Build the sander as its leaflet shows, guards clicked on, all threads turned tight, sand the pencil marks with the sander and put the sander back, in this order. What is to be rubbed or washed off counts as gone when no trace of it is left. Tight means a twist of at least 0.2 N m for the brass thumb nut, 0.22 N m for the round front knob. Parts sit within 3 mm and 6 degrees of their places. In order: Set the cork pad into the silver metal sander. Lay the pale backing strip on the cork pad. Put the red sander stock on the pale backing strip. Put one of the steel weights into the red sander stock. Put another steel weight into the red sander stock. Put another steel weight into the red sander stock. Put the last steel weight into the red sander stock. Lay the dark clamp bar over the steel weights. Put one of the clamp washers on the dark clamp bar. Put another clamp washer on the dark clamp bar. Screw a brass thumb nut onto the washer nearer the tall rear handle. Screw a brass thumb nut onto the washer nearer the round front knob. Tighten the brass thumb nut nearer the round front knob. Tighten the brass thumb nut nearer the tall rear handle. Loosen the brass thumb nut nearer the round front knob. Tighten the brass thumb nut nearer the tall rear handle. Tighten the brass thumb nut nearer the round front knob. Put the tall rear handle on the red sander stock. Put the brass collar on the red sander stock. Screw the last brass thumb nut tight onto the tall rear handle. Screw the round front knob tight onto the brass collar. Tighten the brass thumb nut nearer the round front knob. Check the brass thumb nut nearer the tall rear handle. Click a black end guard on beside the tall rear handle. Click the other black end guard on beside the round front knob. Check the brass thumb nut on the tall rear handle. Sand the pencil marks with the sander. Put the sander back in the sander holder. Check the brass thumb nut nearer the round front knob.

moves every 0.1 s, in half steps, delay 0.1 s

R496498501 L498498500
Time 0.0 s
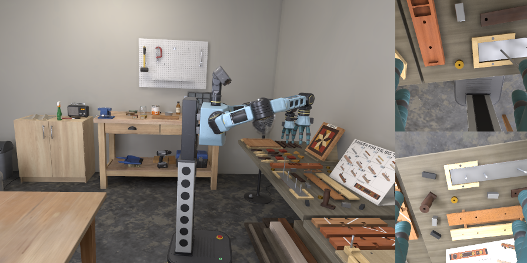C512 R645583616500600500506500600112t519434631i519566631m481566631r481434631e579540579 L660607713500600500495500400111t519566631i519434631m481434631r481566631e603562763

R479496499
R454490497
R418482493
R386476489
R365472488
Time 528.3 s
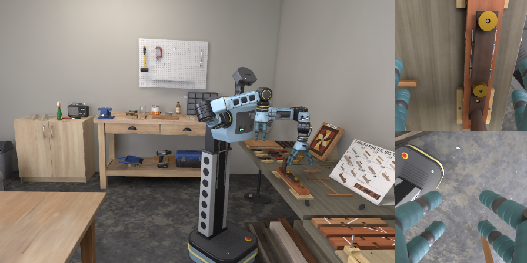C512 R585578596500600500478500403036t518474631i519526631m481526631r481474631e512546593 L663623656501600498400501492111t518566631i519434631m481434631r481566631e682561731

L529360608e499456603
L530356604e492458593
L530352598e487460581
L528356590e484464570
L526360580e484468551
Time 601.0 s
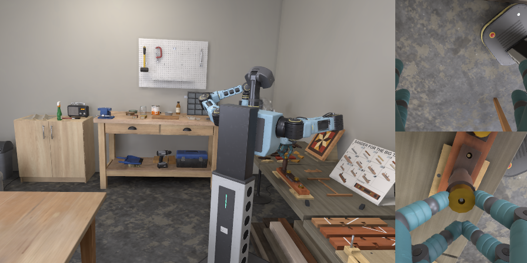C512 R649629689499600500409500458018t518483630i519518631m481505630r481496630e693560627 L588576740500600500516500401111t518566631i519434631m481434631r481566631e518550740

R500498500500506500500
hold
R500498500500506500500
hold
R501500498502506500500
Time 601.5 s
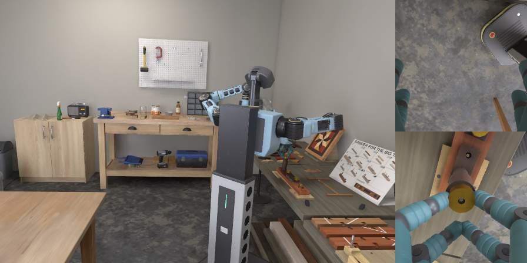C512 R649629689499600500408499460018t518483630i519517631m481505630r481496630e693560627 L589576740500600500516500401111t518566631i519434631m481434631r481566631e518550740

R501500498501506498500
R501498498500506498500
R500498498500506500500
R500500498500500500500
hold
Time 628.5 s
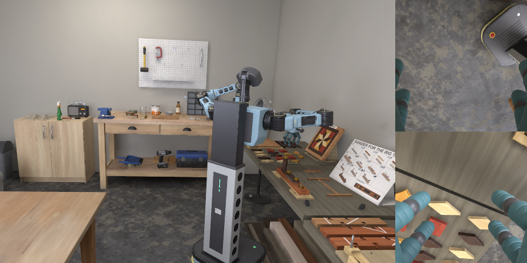C512 R681619733500600509408504462060t518462631i519538631m481538631r481462631e693560652 L584576792500600500516500401111t518566631i519434631m481434631r481566631e513550792

R666534480534596498500
R670534479535600493500
R670534481535602491500
R668534481534602487500e495512470
R669534483533600484500
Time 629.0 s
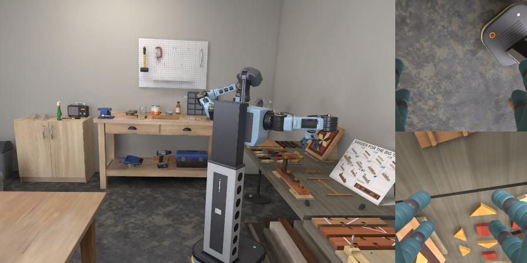C512 R714626730516595527405507529060t518462631i519538631m481539631r481462631e692565640 L584576791500600500516500401111t518566631i519434631m481434631r481566631e513550792

R668534481533600482500
R669534483530602478500
R667534485529602476500
R666534488527602475500
R656532488524596473500
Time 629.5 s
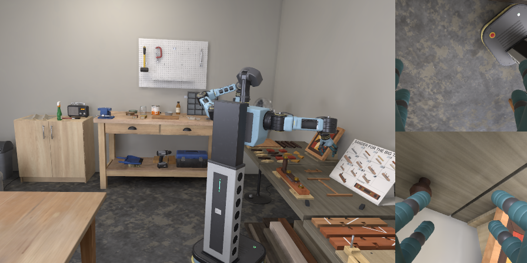C512 R749633727545586523447506584060t518462631i519538631m481539631r481462631e693569646 L584576791500600500516500401111t518566631i519434631m481434631r481566631e513550792

R642528490520588474500
R612522493515570478500
R579514495510552483500
R545508497507532488500
hold
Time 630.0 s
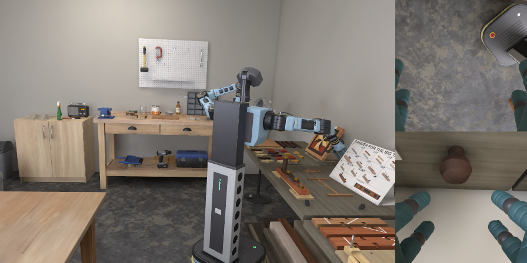C512 R771638725563578506491500600060t518462631i519538631m481539631r481462631e692574662 L584576791500600500516500401111t518566631i519434631m481434631r481566631e513550792

hold
hold
R498498500500500498500
hold
R500510498
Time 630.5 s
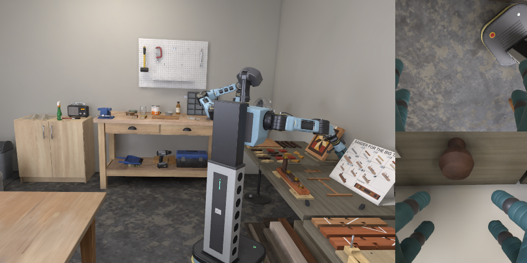C512 R772638725564577505493500600060t518462631i519538631m481539631r481462631e692574663 L584576791500600500516500401111t518566631i519434631m481434631r481566631e513550792

R502530493
R508548492
R512556491498500499500
R515556494
R516554498
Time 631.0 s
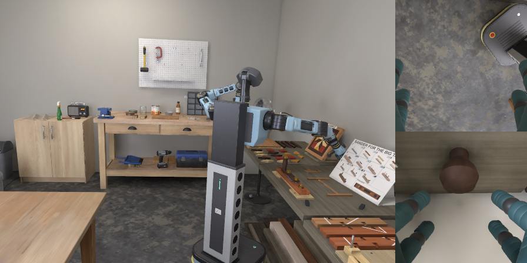C512 R774646724564576504493500600060t518462631i519538631m481539631r481462631e691579667 L584576791500600500516500401111t518566631i519434631m481434631r481566631e513550792

R512542499
R506524499
hold
hold
hold
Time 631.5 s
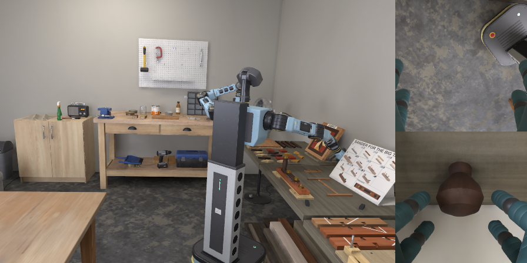C512 R776652724565576504493501600060t518462631i519538631m481539631r481462631e689583671 L584576791500600500516500401111t518566631i519434631m481434631r481566631e513550792

hold
hold
hold
R496498499
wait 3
Rt500512500i500488500m500488500r500512500
hold
Rt500512500i500488500m500488500r500512500
Rt500512500i500488500m500487500r500512500
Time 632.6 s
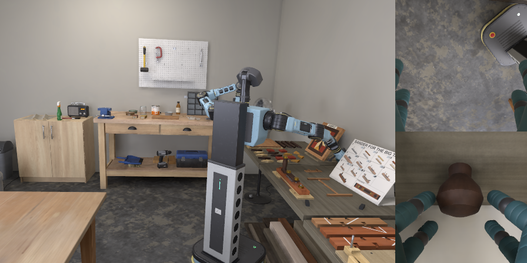C512 R776652724565576504493501600042t518471631i519530631m481530631r481470631e689583671 L584576791500600500516500401111t518566631i519434631m481434631r481566631e513550792

Rt500499500i500500499m500487500r500512500
Rm500488500r500512500
R498498500t500507498i500488497m500493497r500507497
Rt500515496i500478494m500487493r500513494
Rt500521494i500471491m500482490r500518490
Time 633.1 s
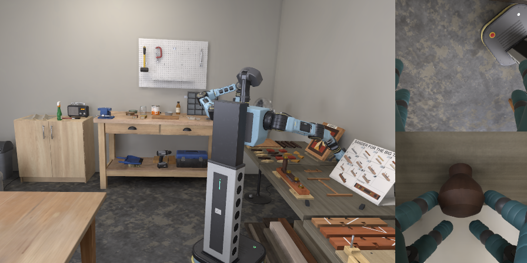C512 R776652724565576504493501600040t518473631i519529631m481515630r481485630e689583672 L584576791500600500516500401111t518566631i519434631m481434631r481566631e513550792

hold
Rt500520494i500470490r500510495
Rm500492497
hold
hold
R497484497
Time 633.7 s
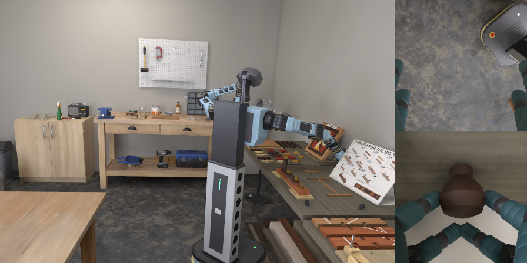C512 R776652724565576504493501600037t518475631i519529631m481505626r481494626e689583672 L584576791500600500516500401111t518566631i519434631m481434631r481566631e513550792

R497472497
R497462497
R497462497
R496470499
hold
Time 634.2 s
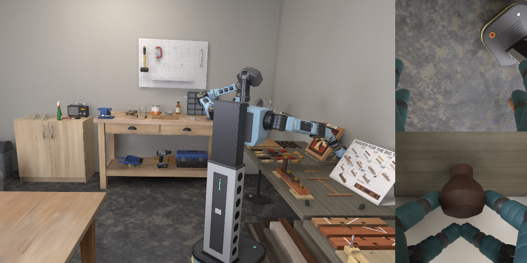C512 R776646724565576504493501600037t518475631i519529631m481505626r481494626e690580669 L584576791500600500516500401111t518566631i519434631m481434631r481566631e513550792

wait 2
R498498499
hold
R498496499e498494507 L498498499
R498488499e499486506 L498490499e502490501
R498476499e499474506 L498478499e502478501
